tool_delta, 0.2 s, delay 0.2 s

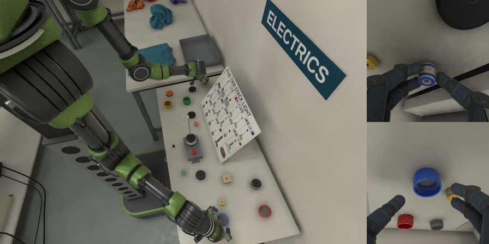R 70 881 94, 32 91 28, -60 -3 80, 65, tips 0 -41 145, 12 40 147, -12 40 147. L 49 922 952, 35 89 29, -74 8 67, 18, tips 0 19 145, 12 -17 146, -12 -15 146. Base. Camera 947, -8 83 56, 100 9 0

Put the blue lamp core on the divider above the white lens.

R500500500500500500501t500500500i500500500m500500500 L485480419505501509484t500495498i500503499m500502499 B500500500
